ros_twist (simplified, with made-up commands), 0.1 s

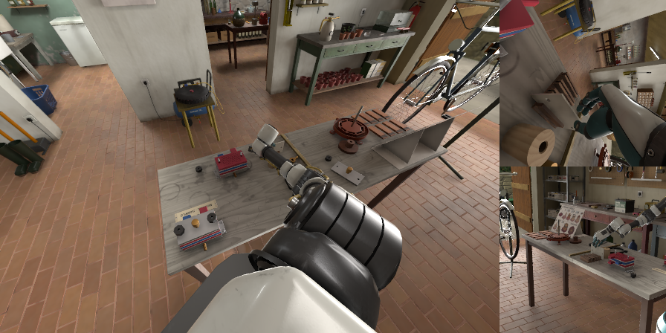R 404 -698 101, -25 -50 -83, 89 -45 0, 17, tips 15 31 125, 23 63 125, 6 63 125, -10 40 66, -21 39 60. Base. Head -50 49. Camera 42 -67 729, 42 -50 -75, -77 -64 0

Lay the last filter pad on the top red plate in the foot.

twist: {linear: {x: -0.004, y: -0.004, z: -0.026}, angular: {x: 0.00, y: 0.00, z: 0.00}}
gripper: {position: 0.017}
thumb: {thumb_x: 0.000, thumb_y: 0.000, thumb_z: 0.000}
index: {index_x: 0.000, index_y: 0.000, index_z: 0.000}
middle: {middle_x: 0.000, middle_y: 0.000, middle_z: 0.000}
ring: {ring_x: 0.000, ring_y: 0.000, ring_z: 0.000}
little: {little_x: 0.000, little_y: 0.000, little_z: 0.000}
cmd_vel: {linear: {x: 0.000, y: 0.000}, angular: {z: 0.00}}
head: {pan: 0.00, tilt: 0.00}
